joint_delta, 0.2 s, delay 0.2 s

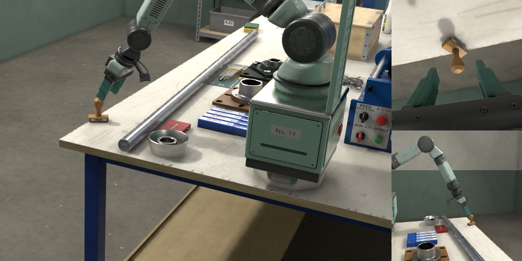R joints 4 53 1 99 -36 1 35, 602 -59 864, 46 -2 -89, 5 100 0, 64. Camera -327 1616 1543, 33 -86 -38, -92 -38 7

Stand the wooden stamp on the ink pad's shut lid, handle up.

R512573519408499523489482
